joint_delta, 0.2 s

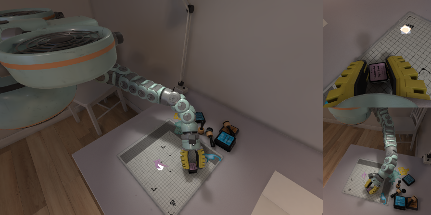R joints 42 25 15 3 -39 -21 -110, 325 -567 40, -49 -59 -64, -77 63 1, 29. Torso joints 450. Camera 48 -697 585, 51 56 -66, 72 -69 -2

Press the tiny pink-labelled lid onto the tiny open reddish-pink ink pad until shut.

R506500496499496500505495
